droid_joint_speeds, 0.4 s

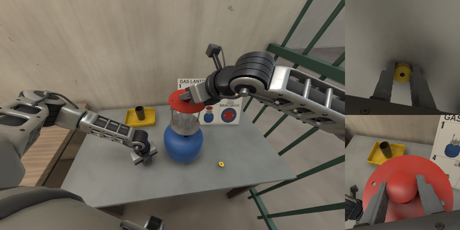R joints 77 25 -72 115 -125 66 39, 455 67 375, 48 59 -65, 77 -63 1, 41. L joints 68 49 -118 108 -124 55 124, 321 221 16, 0 1 -100, 76 -65 0, 23. Torso joints 453. Base. Head 17 45. Camera 118 24 609, 68 20 -71, 29 -96 0

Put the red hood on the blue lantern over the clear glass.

[-0.03, 0.00, -0.02, 0.01, -0.04, -0.02, 0.01, 0.69, 0.00, 0.00, 0.00, 0.00, 0.00, 0.00, 0.00, 0.85, 0.000, 0.000, 0.000, 0.000, 0.00, 0.00]
